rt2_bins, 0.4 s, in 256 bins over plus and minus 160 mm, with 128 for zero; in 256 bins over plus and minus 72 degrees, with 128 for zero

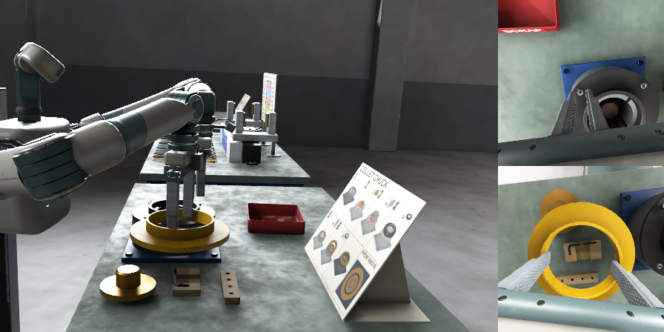R 541 -263 162, 0 0 -100, 7 100 0, 123. L 531 75 146, 0 1 -100, 21 -98 -1, 20. Base. Camera 756 -1365 520, -6 98 -20, 100 7 5

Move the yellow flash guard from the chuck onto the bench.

0 151 41 109 129 128 117 0 128 128 128 128 128 128 215 128 128 128
